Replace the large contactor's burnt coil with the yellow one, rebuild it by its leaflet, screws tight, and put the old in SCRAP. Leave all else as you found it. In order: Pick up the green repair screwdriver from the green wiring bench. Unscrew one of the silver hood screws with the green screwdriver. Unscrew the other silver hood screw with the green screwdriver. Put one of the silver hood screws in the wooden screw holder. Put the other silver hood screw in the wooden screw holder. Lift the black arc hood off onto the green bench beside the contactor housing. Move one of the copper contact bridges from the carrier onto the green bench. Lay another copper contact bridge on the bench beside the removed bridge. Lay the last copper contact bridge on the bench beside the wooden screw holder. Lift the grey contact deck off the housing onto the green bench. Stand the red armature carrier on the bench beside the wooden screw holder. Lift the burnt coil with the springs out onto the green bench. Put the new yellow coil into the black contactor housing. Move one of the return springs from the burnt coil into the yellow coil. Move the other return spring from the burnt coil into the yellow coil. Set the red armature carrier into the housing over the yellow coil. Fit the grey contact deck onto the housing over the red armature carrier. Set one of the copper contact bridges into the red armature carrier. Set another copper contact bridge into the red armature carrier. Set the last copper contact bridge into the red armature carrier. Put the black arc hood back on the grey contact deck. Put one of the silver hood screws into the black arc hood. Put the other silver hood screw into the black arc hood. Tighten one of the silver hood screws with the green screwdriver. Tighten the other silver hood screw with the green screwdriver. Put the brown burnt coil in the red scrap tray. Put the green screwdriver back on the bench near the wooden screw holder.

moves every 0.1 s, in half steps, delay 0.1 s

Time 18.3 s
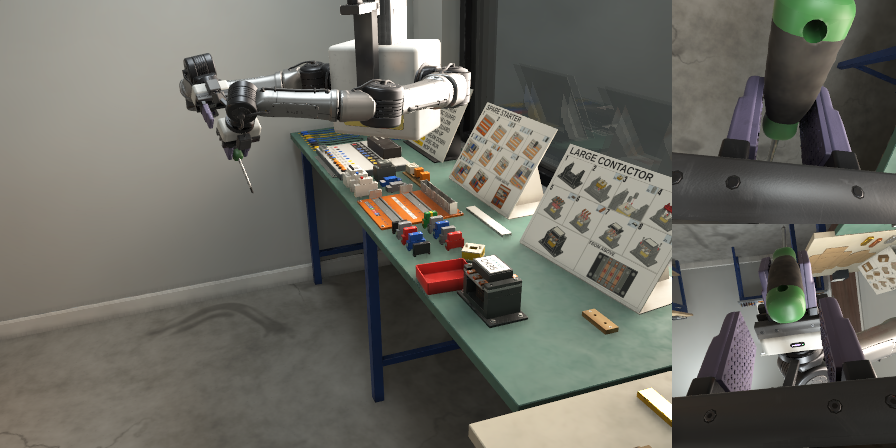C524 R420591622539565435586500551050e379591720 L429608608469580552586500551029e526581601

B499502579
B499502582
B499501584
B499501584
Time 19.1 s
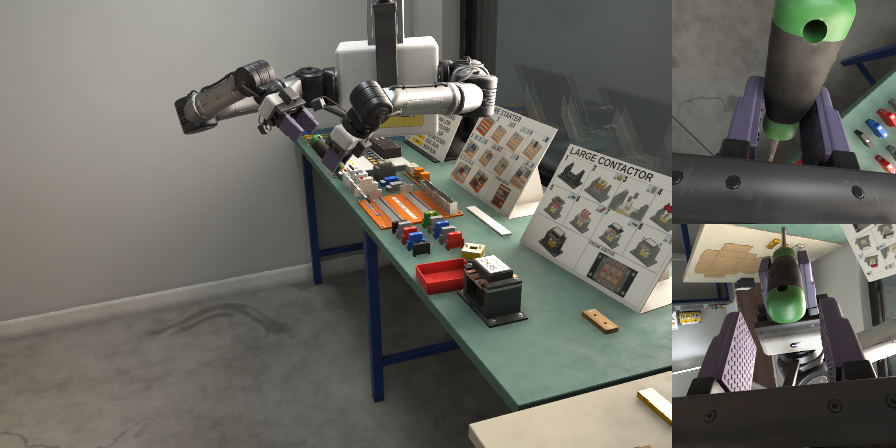C524 R485591581567565464548500588050e397591648 L499608574447580529549500587029e584581614

B500501582
L501498498 B499501580
B500502577
B500502574
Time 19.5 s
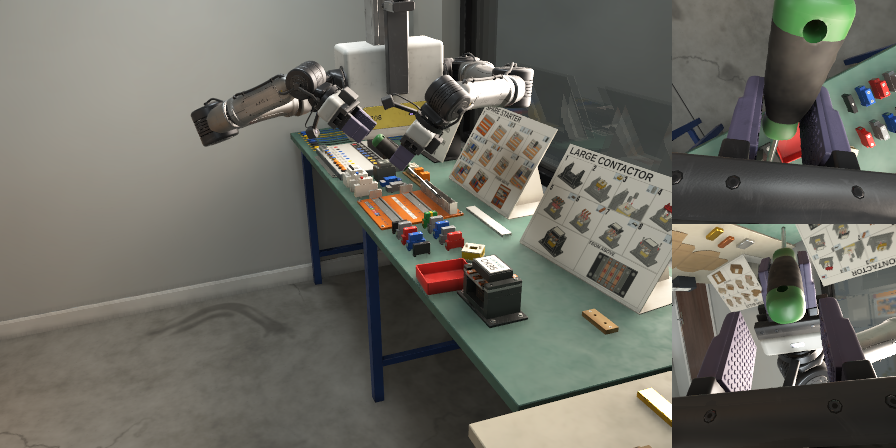C524 R515591575573565479528500596050e418591618 L531608570442580517529500596029e607581631

B500501571
B500501567
B500501562
B500501557
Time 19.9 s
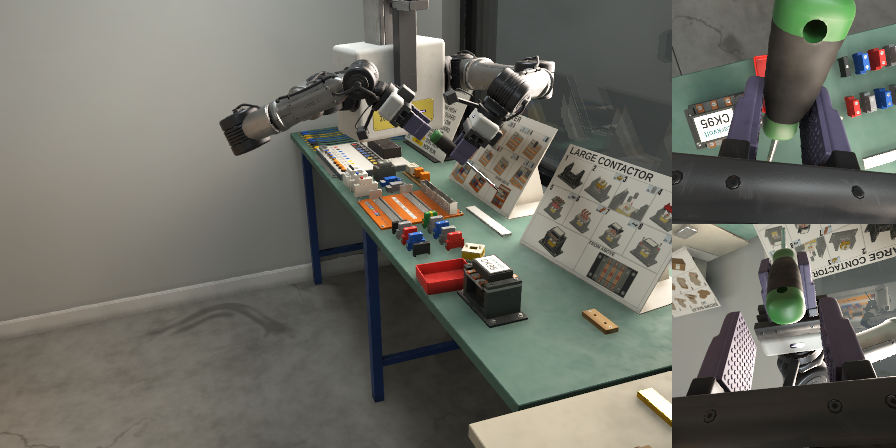C524 R545591575576565494507500600050e441591598 L562608574440580505508500600029e624581648

L500500500 B500501551
B500501545
B501501539
B501500533
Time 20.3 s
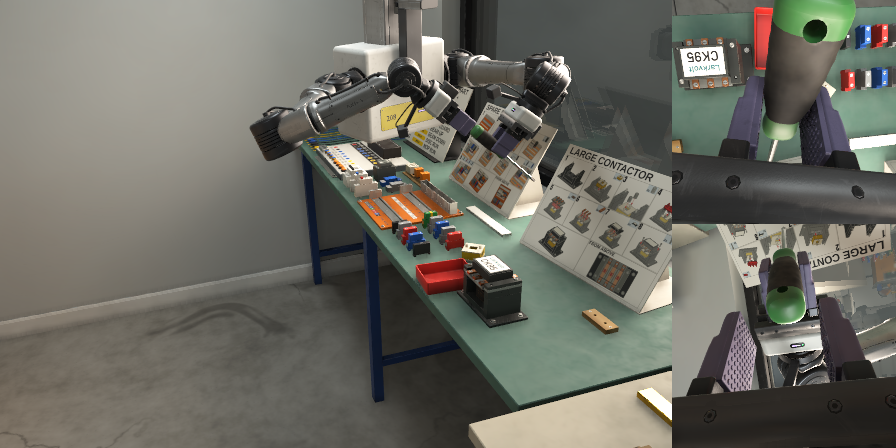C524 R567591579576565506493500600050e459591587 L583608580440580496493500600029e633581662

B500500527
B499500521
B500500513
B501500506
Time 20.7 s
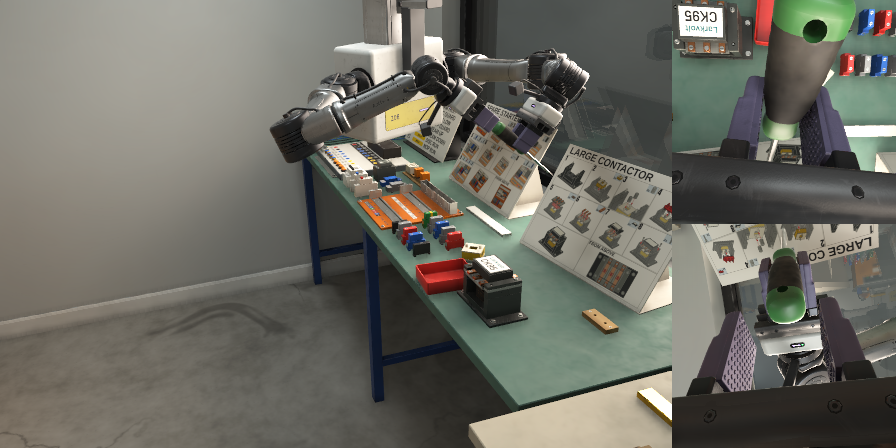C524 R577591582575565511485500599050e467591582 L594608585440580491486500599029e636581669

hold
hold
hold
hold
